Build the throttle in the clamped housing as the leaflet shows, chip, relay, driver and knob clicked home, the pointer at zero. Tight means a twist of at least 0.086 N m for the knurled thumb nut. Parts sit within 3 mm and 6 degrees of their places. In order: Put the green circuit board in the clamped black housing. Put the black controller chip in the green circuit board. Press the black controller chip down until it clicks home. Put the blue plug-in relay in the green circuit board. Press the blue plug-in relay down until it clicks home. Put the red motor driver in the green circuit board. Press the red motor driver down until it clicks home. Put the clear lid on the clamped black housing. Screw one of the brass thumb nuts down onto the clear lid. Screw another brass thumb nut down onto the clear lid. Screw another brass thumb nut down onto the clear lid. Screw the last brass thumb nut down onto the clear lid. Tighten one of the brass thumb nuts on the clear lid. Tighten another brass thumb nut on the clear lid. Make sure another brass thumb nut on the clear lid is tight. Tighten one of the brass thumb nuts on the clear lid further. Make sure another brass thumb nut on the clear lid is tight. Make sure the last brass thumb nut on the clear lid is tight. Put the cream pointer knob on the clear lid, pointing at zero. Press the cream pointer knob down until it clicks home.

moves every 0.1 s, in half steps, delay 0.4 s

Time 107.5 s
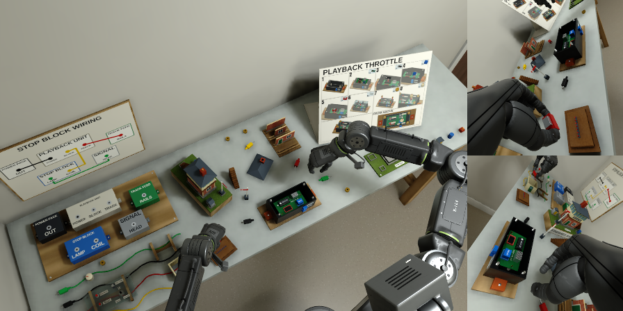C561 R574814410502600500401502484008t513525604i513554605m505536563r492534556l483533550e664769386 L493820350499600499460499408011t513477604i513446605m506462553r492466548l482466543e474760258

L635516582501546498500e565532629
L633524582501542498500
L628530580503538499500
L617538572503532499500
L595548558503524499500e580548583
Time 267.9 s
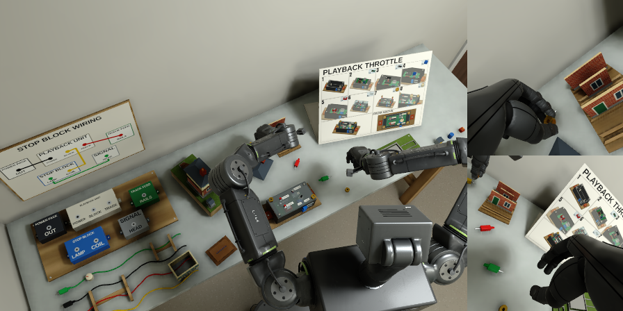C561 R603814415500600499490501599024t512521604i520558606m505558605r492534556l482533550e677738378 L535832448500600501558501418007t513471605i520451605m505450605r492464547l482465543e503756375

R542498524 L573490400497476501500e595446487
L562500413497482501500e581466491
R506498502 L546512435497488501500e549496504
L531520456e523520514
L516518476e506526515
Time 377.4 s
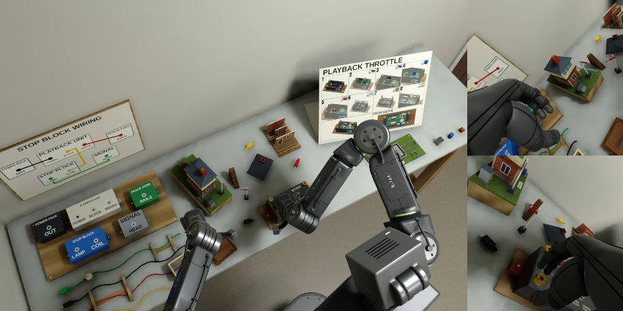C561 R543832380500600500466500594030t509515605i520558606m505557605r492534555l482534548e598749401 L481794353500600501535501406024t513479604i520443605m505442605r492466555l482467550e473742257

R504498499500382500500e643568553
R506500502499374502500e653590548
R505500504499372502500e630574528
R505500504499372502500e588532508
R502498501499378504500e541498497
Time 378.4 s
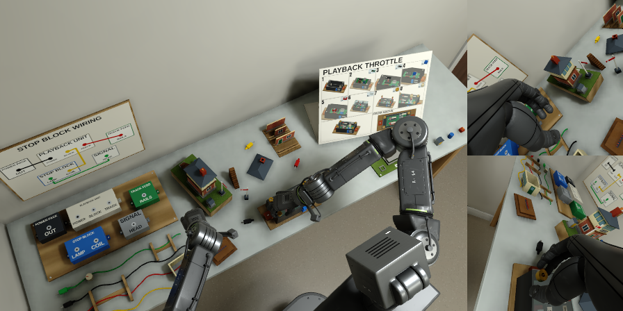C561 R545832379503600500400503495023t513521605i520558606m505556605r492534556l482533550e629755407 L481794353500600501535501406024t513479604i520443605m505442605r492466555l482467550e473743257

Rt501519493i498491497m500490497r500500498l500500499
Rt504534482i497483492m499482492l500500498
Rt507543471i496477488m499479489r500500497
Rm499484491l501500498
Ri495478489m500484491r500500498l501500498
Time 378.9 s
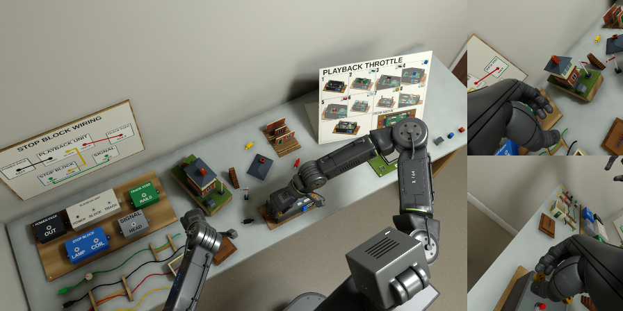C561 R543832380500600499409500459015t513526605i520551606m505557605r492534556l482533550e629758408 L481794353500600501535501406024t513479604i520443605m505442605r492466555l482467550e473742257

Rt507537476i495480490m499485492r500500498
Rt506534480i496483492m499487493r500500498l500500498
Rt505528485i497486494m499490495r500500498
Rt504521491i497490496m498494497r500500498l500500498
Rt503513496i497495498m500498499r500500498
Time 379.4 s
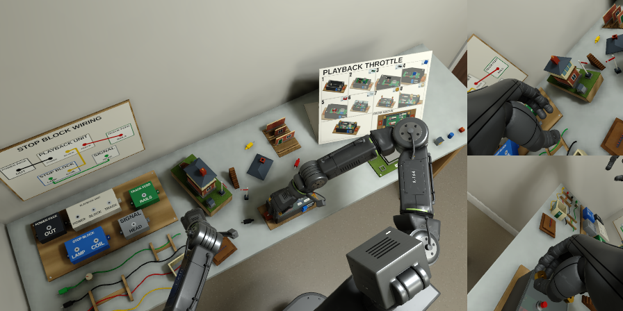C561 R544833380500600499409500459005t512531603i520548605m505548603r492533552l483533547e630758408 L481794353500600500535501406024t513479604i520443605m505442605r492466555l482467550e473742257

R497498495502502501500t502504499i498499500m500502501r500500498l500501498
R499500497502524501500t502506498i498498499r500501498e502508501
R501500498503550499500t503510497i498495499m500499500
R501500498500570500500t503517494i498492497m500495498r499501500l500501500
R498500499499578502500t505527488i497486494m500490495r499502500
R498498499501560503500t507530485i497484493m500487493
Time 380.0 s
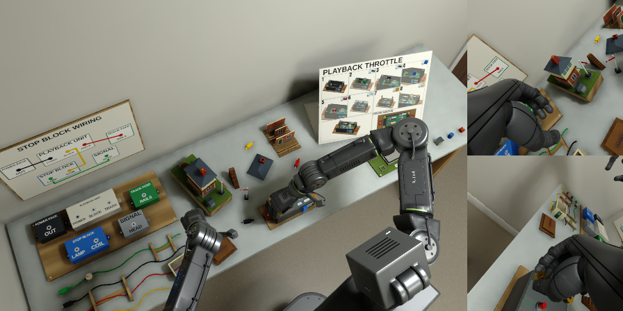C561 R543832380500600499409500459008t513529604i520549605m505549603r492533549l482533544e629758408 L481794353500600501535501406024t513479604i520443605m505442605r492466555l482467550e473742257

R497498501501536503500m499488493
Rt511527487r500501499
Rt511525488i497487494m498490495
Rt512523490i497488495m500494497l500501500
Rt512521491i497489495m501496498
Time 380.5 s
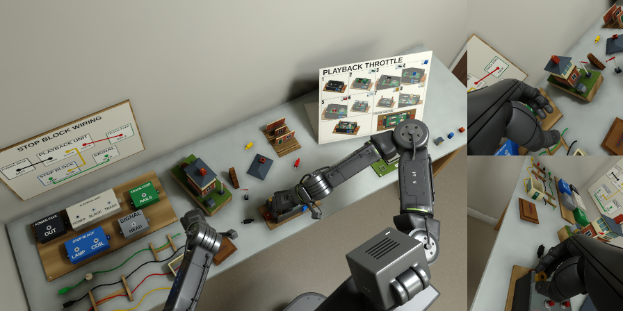C561 R544833379501600500400501500007t508530603i520549605m506550604r491535548l482535543e631762408 L481794353500600501535501406024t513479604i520443605m505442605r492466555l482467550e473742257

R499500497500518500500t511519493i497490496m501497499
R499500497500554500500t511517494i498491497
R499498497502572501500t511516494m500498499
R498498499501556503500t509515494i498490496
R497498501501530503500t505513495i497492496
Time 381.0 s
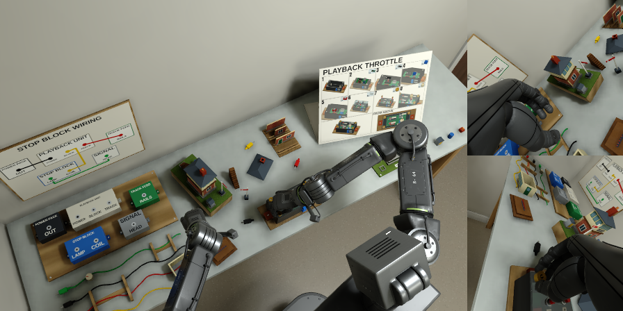C561 R544832380500600500400500506006t509530604i520549605m504548603r491536547l482535543e631763408 L481794353500600501535501406024t513479604i520443605m505442605r492466555l482467550e473742257

Rt504516494i497491496m500495498
Rt499519492i498491496m500492496
Rt499528485i498487494m499488493
R501498503500504500500
R501498503500536500500t497527485m500489495e472498501
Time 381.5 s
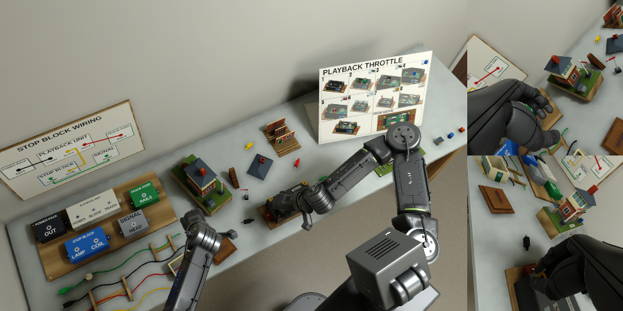C561 R543832379500600500408500538004t519531603i520547604m505549603r491536547l482535543e627766409 L481794352500600501535501406024t513479604i520443605m505442605r492466555l482467550e473742257

R506498502500568500500t495515492i498490496m502492497e434484495
R506496502502568501500t494512494i498491497m502494498
Rt494509496i498492497m500494497
R506498502t493504499i498494498m499496499
Rt492500501i499496499m500498500
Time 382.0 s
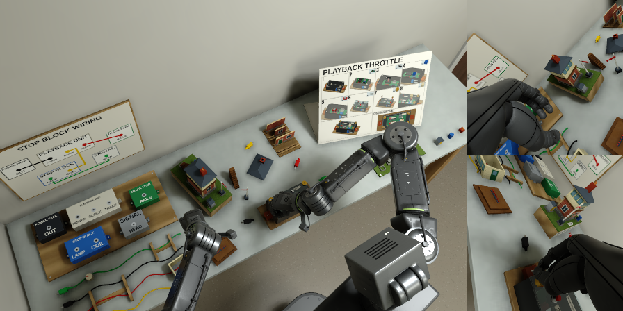C561 R543833379500600499410500544000t522543599i519544603m503546602r491536547l482535543e625767409 L480794352500600501535501406024t513479604i520443605m505442605r492466555l482467550e473742257

Rt492497502i499496499m500499500
Rt491496502i500496499m500499500
R504500499500500500500t491495503m500499500r500499501l500499501
Rt491495502
R504500499r500499501
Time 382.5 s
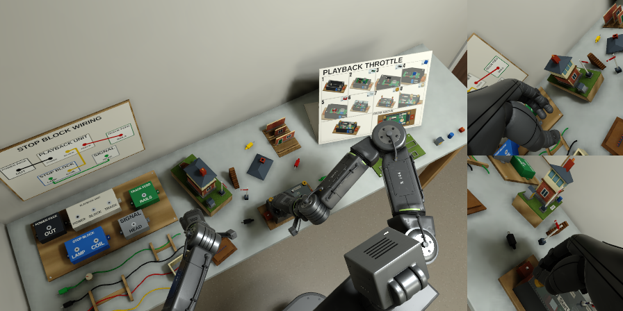C561 R543832379500600500427500568000t522542600i520547605m505548604r491536547l482535543e617765409 L480794353500600501535501406024t513479604i520443605m505442605r492466555l482467550e473742257

Rr500500501l501500501
R506500500r500500501
R508500501t492491503i499499499m500502500r500500502l500500501e499492497
Rt491484504i500506500m500507501l500500503e499488497
Rt491480504i500509500m500509501r500499505l500499503
Rt490478504
Rt489476504r500499504l500500502
Rt487473504l500500501
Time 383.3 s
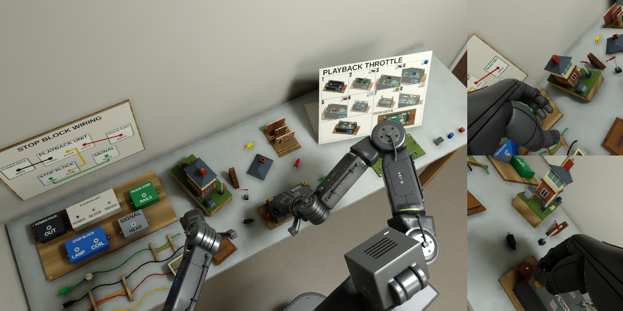C561 R542832379499600500427500569000t521541601i520549606m505549605r492535550l482535545e616764409 L480794353500600501535501406024t513479604i520443605m505442605r492466555l482467550e473742257

Rt485472503l500500501
R508500501500500500500t491486500i500500499l500500501
R502500501t501503500
R500494500t505509500
R500478500t505509500l501499501e501470496
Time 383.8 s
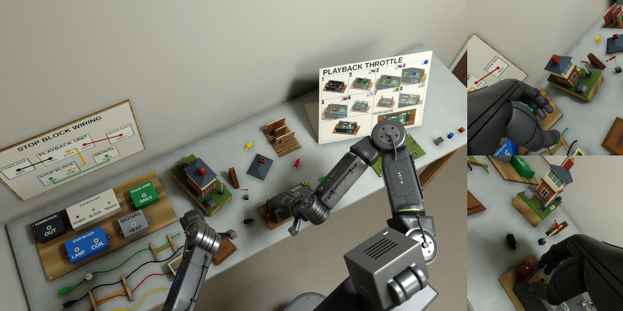C561 R542832379500600500427500569021t516524604i520557606m505558606r492534555l482534548e616763408 L480794352500600501535501406024t513479604i520443605m505442605r492466555l482467550e473742257

R503462499500506500500e495448490
R504458499500526500500e471428480
R505464497501546498500e448422472
R506470500501560498500e436420464
R506476500503560499500e438430463
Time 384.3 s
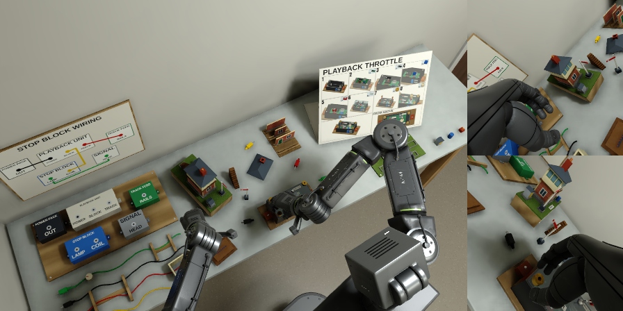C561 R543830380500600500427500569025t512519604i520557605m505557606r492534555l482533550e617762408 L481794353500600501535500406024t513479604i520443605m505442605r492466555l482467550e473742257

R506484500502542501500e459452472
hold
hold
hold
hold
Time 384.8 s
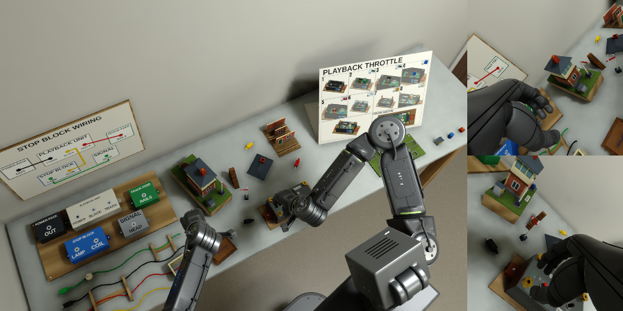C561 R544824380500600500451501587024t512520604i520557605m505557606r492534555l482533550e608746403 L481794353500600501535500406024t513479604i520443605m505442605r492466555l482467550e473742257

hold
Rt500499500i499503501m500499499
Rt500491501i498512502m499490492
Rt500480501i497523501m499483479
Rt500473499i494526498m500482465
Rt501478498i495519497m500490469
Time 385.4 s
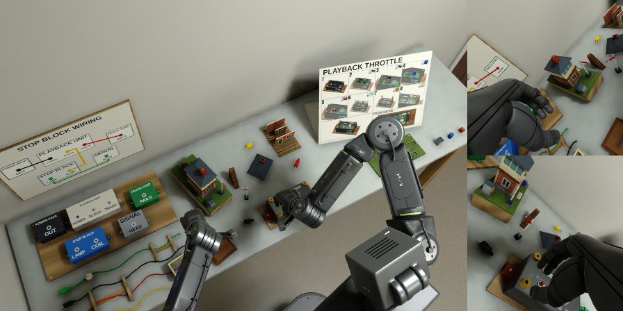C561 R544823380500600500459500591024t512520604i520557605m505557606r492534555l482533550e605743401 L481794353500600501535501406024t513479604i520443605m505442605r492466555l482467550e473742257

Rt500487498i498509498m501498481
Ri498503499m501499494
Rm501500497
Rt500504501i499499500m500500498
Rt500511501i499494501
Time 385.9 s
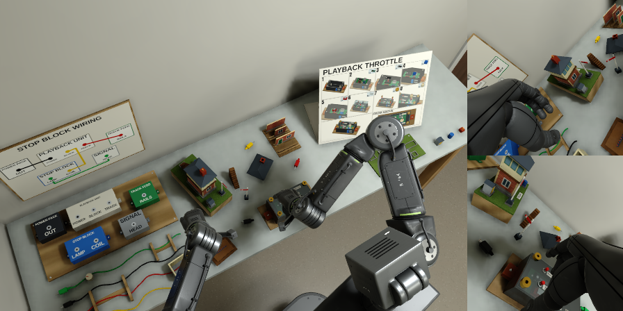C561 R544823380500600500459500591057t513492604i514588604m504537567r492534555l482533550e605743401 L481794353500600501535501406024t513479604i520443605m505442605r492466555l482467550e473742257

Rt500516501i500489501
Rt500513500i500489500
Rt500512500i500492499
Rt500513500i500491499
Rt500513500i500488500
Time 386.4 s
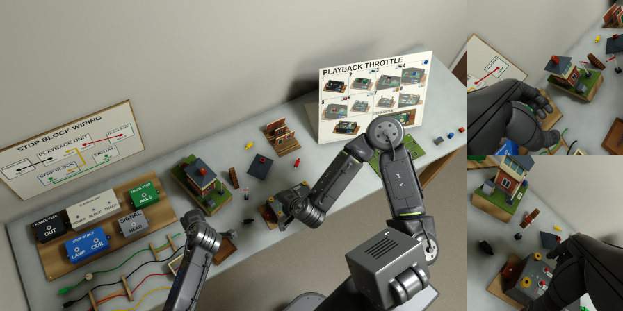C561 R544823380500600500459500591054t513494604i513585605m505537562r492534555l482533550e605743401 L481794353500600501535501406024t513479604i520443605m505442605r492466555l482467550e473742257

Rt500506500i500488500
Ri500495500
Rt500502500i500495500
Rt501506499i501492499
Rt500499500i500499500
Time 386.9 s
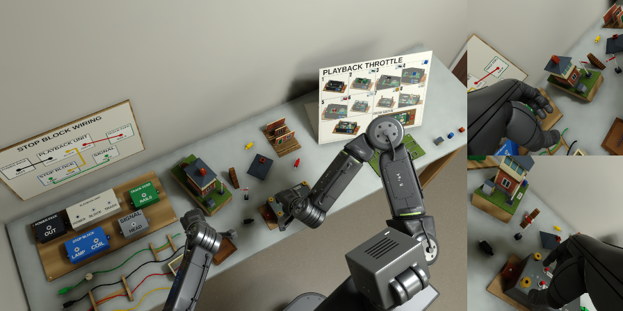C561 R544823380500600500459500591024t513516605i513568605m505537562r492534555l482533550e605743401 L481794353500600501535501406024t513479604i520443605m505442605r492466555l482467550e473742257

Rt500504499i500496499
R503504499t501520494i502481494m500500498r500500498l500500499
R501510498t500501500i500499500m500500501r500499500l500499500e489496494
R501516498t500494502i499506502m500500501r500500501l500500501e484492492
R499518497r500500501l500500501e482492492
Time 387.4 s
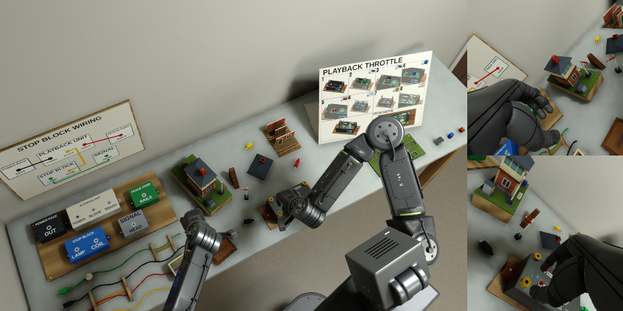C561 R544823380500600500459500591014t513520604i513558605m505537562r492534555l482533550e605743401 L481794353500600501535501406024t513479604i520443605m505442605r492466555l482467550e473742257

R501518498i499505501e482492492
R500518500e482492490
R502518501i500501500e484492491
R503516499e484492491
R503518499e485500495
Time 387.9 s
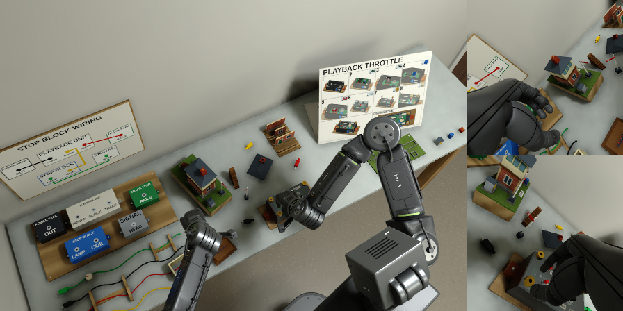C561 R544826379500600500459500591013t513521605i513557605m505537563r492533556l482533550e603742400 L481794353500600501535501406024t513479604i520443605m505442605r492466555l482467550e473742257

R503520499e486504498
R503516499
hold
hold
R502500501
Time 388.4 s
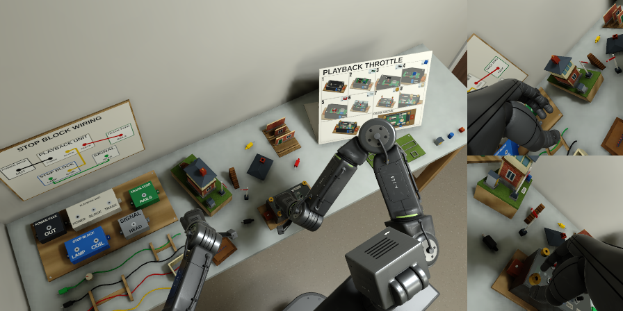C561 R544830379500600500459500591014t513520605i513558605m505537563r492533556l482533550e599741398 L481794353500600501535501406024t513479604i520443605m505442605r492466555l482467550e473742257

hold
hold
R501500498498498499500
hold
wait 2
Rt500505500i500497500
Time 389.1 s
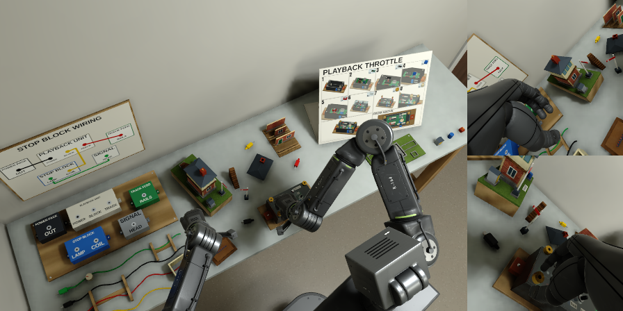C561 R544832380500600500459500591014t513520605i513558605m505537563r492533556l482533550e598742398 L481794353500600501535501406024t513479604i520443605m505442605r492466555l482467550e473742257

Rt500507500i500495500
Rt500507500i500495500
Rt500506500i500494500
Rt499506500i500494500
Rt500503499i500498499
Rt501509497i502492497m500500499r500500499l500500499
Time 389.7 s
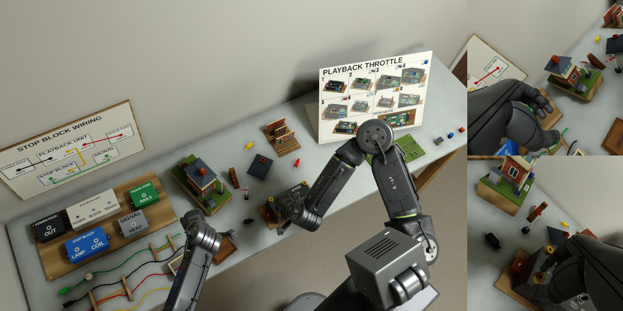C561 R544832379500600499458501591011t513523605i513557606m505537563r492533556l482533550e598742398 L481794353500600501535501406024t513479604i520443605m505442605r492466555l482467550e473742257

Rt502515494i503486494m500500497r500500497l501500498
Rt502519492i503482493
Rm500500497r500500497l501500498
Rm500500497l501500498
Rr500500498
Rm500500497r500500498l500500498
hold
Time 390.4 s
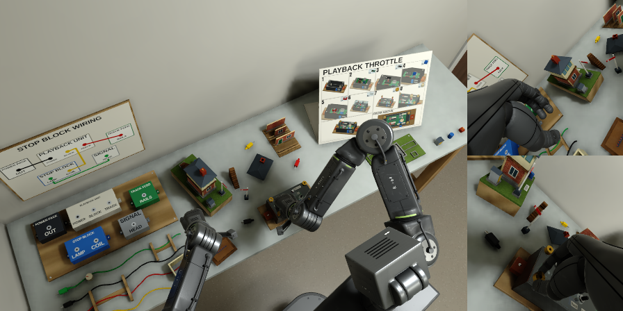C561 R544832379500600499458501591002t513529604i514551605m505537560r492533553l483533548e598742398 L481794353500600501535501406024t513479604i520443605m505442605r492466555l482467550e473742257

Rm500500498r500500498l500500498
Rt503518493m500500498r500500498
hold
Rm500500498r500501499l500501499
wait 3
Rm500501499r499501499l500501499
hold
hold
Rt501510497i501491497m500499501r500499501l500499501
Rt500496500i500504500m500499502r501499502l500499502
Rt499495500i502505500m500499503r501499503
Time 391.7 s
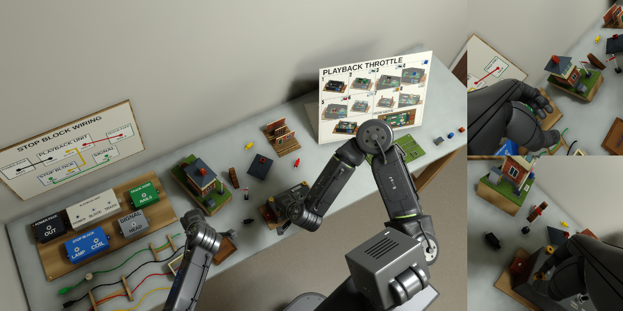C561 R544832379500600499458501591003t513529604i513551605m505538552r491535548l482535543e598742398 L481794353500600501535501406024t513479604i520443605m505442605r492466555l482467550e473742257

Rt495497500i505503500l501500502
Rt491501500i508499500m500500502r500500502
Rt490505500i509495500m500500502
Rt494506500i506494500r500500502l500500501
Rt502510499i500491498
Rt510514498i494486496m500500501
Rt514516496i493483494l500500501
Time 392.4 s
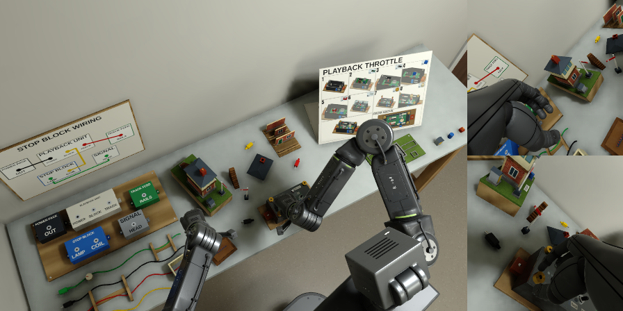C561 R544832379500600499458501591008t508525605i518555605m505537556r492533551l482534546e598742398 L481794353500600501535501406024t513479604i520443605m505442605r492466555l482467550e473742257

Rt515510497i495488495
Rt515511497i495488494
Ri494487493
Rt513513495m500500501
Rt513515495r500500501
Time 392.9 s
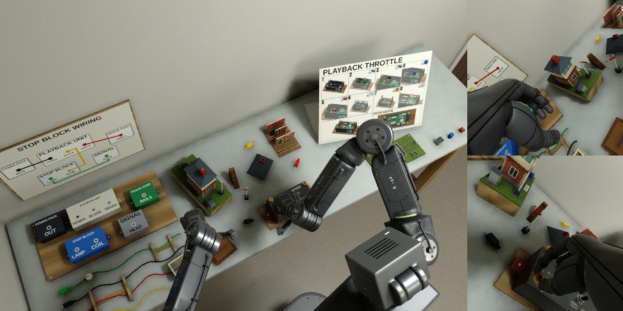C561 R544832379500600499458501591000t504533604i522547605m505537557r492533553l482534547e598742398 L481794353500600501535501406024t513479604i520443605m505442605r492466555l482467550e473742257

Rt512516494i494485493
Rt512516493i494485492
Rt512517493i497484492
Ri503485494
R504498499t505518493
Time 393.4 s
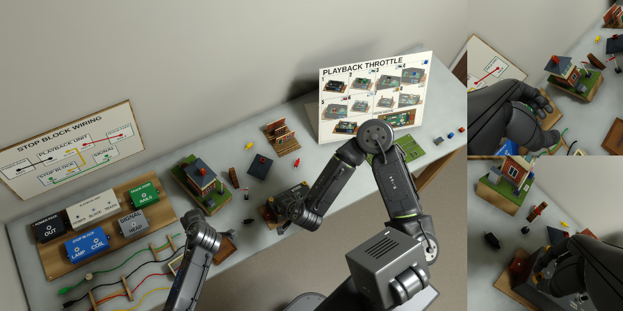C561 R544832380500600499458501591000t507531605i522547605m505537558r492533553l482534547e598742398 L481794353500600501535501406024t513479604i520443605m505442605r492466555l482467550e473742257

Rt502508497i502494498
Rt500497500i502503500
Rt500496500i501505500
Rt501496500
Rt502498500i499503500
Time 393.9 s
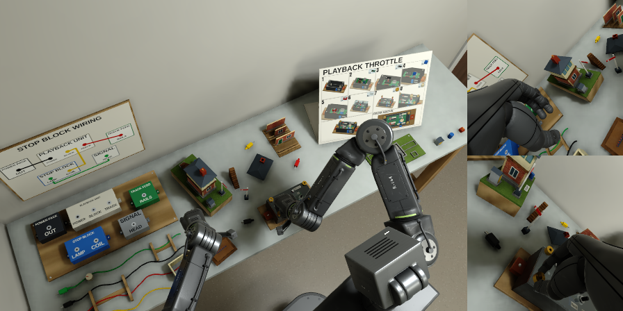C561 R544832379500600499458501591002t510529605i514550605m505537559r492533554l482534548e598742398 L481794353500600501535500406024t513479604i520443605m505442605r492466555l482467550e473742257

Rt503499500i498501500
Rt501500500i499500500
Rm500500501
Rt501499500i498499500m500500504r499500501l500500501
hold
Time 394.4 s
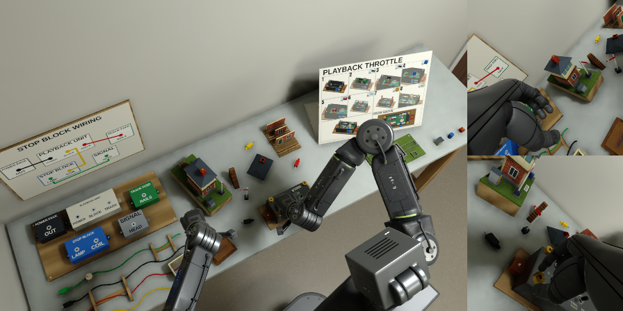C561 R544832379500600499458501591009t511525605i515556605m505537559r492533554l482534548e598742398 L481794353500600501535501406024t513479604i520443605m505442605r492466555l482467550e473742257

Rt501504500i499498500r500500502l500499502
Rt500505500i500495500
Rt500505500
Rt500500499i500495500
Rt501505498i501495498
Rt501512496i502489496m500500498r500500498l500500499
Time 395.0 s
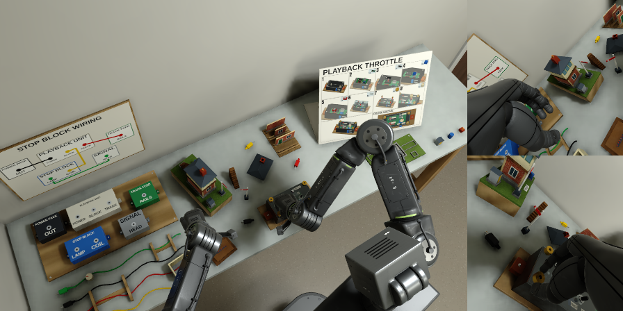C561 R544832379500600499458501591007t513526605i513554605m505537562r492533555l482533549e598742398 L481794353500600501535501406024t513479604i520443605m505442605r492466555l482467550e473742257

Rt502519493i503484493m500500497l501500498
Rr500500497
Ri502484494m500500497l501501498
Rr500500498l500500498
Rt503517494m500500497r500500498l500500498
Rr500500498l500500498
